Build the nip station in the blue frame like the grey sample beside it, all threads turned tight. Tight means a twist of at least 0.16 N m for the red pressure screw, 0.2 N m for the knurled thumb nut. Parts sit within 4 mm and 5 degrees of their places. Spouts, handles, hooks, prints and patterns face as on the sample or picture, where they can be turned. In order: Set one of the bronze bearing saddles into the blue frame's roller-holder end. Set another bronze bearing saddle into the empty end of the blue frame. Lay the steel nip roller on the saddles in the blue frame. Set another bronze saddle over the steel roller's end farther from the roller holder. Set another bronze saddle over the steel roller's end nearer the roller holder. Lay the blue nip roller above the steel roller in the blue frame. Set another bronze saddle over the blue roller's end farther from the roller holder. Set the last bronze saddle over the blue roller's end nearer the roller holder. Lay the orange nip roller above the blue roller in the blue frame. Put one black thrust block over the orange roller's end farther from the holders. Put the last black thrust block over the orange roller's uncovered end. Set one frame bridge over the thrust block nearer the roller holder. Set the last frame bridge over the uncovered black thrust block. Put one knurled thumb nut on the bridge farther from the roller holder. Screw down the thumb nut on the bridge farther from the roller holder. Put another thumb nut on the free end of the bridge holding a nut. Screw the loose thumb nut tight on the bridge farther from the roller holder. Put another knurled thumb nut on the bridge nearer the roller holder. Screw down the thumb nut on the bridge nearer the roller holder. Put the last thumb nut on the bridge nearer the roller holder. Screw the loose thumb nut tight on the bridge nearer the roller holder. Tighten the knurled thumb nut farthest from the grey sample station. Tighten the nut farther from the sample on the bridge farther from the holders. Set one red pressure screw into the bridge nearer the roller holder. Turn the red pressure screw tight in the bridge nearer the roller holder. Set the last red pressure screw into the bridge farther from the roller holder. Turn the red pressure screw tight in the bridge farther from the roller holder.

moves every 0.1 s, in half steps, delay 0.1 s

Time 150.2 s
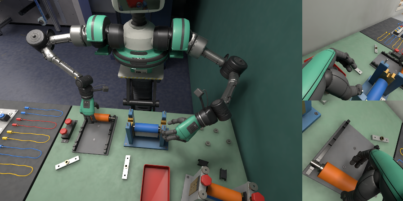C552 R423693374503596528491528404066t515507624i524587626m507587625r490540566l479539559e358617435 L520651328442572538554500584038t515480625i524427625m506427625r490460566l479461559e603628400

L553578485495462493500
L549574487498466493500
L542566488500472494500
L529550491498480496500
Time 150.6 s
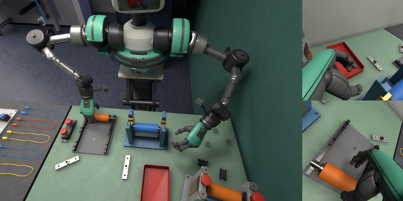C552 R423693374503596528491528404066t515507624i524587626m507587625r490540566l479539559e358617435 L531668324438576520530500595038t515480625i524427625m506426625r490460566l479461559e609626410

L519532493498486496500
L508516497
hold
hold
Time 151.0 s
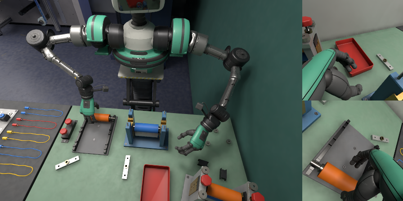C552 R423693374503596528491528404066t515507624i524587626m507587625r490540566l479539559e358617435 L535674323438577514522500598038t515480625i524427625m506426625r490460566l479461559e610626413

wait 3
R500502500
hold
L500500500
hold
hold
R502508501
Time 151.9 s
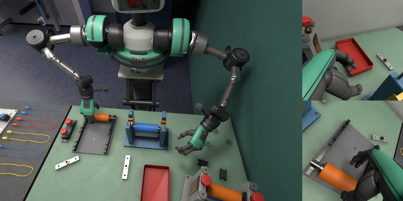C552 R423693374503596528491528404066t515507624i524587626m507587625r490540566l479539559e358617435 L535674323438577514522500598038t515480625i524427625m506426625r490460566l479461559e610626413

R502518504
R502530507
R503538508499502502500
R504542511
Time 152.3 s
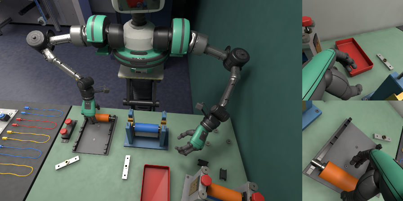C552 R423697375503596528491528404066t515507624i524587626m507587625r490540566l479539559e358618434 L535674323438577514522500598038t515480625i524427625m506426625r490460566l479461559e610626413

R502540513t500503500i500498500m500497500
R501530508t500505500i500496500m500495500
R500520506t500504500
R500510503t500503500i500499500m500499500
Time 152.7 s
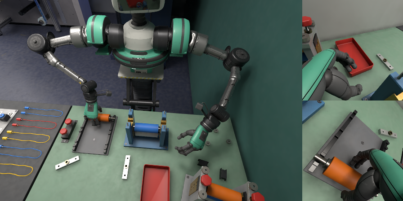C552 R423705377502596527490527404061t515509624i524586626m507585625r490540566l479539559e359620432 L535674323438577514522500598038t515480625i524427625m506426625r490460566l479461559e610626413

R500504503t501511499i500495499m500495499r500500498l500500499
Rt500502500i500499500m500498500r499500500l501500500
Rt500509499i500495499m500494499r500500499l500500499
Rt499501500i500496500m500497500r500500501l500500501
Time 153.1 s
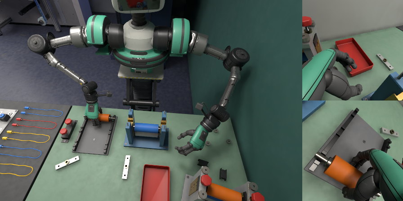C552 R424707378502596527490527404049t516517624i524581625m507580625r490540565l479539559e359621432 L535674323438577514522500598038t515480625i524427625m506426625r490460566l479461559e610626413

Rt500507500i500490500m500492500
Rt500498501i500489501m500489501
Rt500508499i500498500m500497500l501500499
Rt501522495i499494498m499493497r500500497l501500497
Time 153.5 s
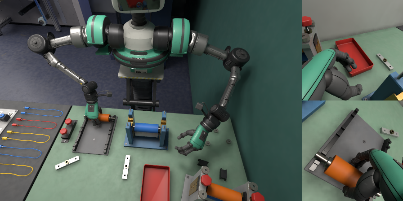C552 R423707378502596527490527404043t515517625i524575626m507575626r490540566l478539560e359621432 L535674323438577514522500598038t515480625i524427625m506426625r490460566l479461559e610626413

Rt503535489i498489497m499489495
Ri498487497m499487495r500500497l501500497
Rt503534489i498483496m500483495r500500497l500500498
Rt503532490l500500498
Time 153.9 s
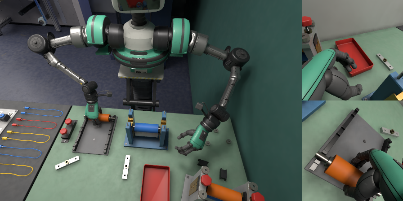C552 R424707378502596527490527404040t515521624i523576625m506576625r490540563l479539557e359621432 L535674323438577514522500598038t515480625i524427625m506426625r490460566l479461559e610626413

Rr500500497l500500498
Rt503533489m499483495r500500497l500501498
hold
R500496497r500501498l500501498
